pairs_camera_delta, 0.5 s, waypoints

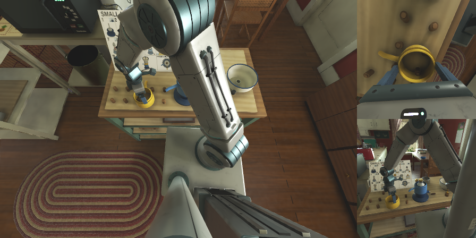R -196 -138 695, 1 36 93, 35 87 -34, 100. Base. Head 3 69. Camera 678, 0 -36 -93

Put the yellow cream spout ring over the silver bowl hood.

position x=+4 y=-22 z=-56 grip=-8 | base forward=+0 left=+0 turn_left=+0.0
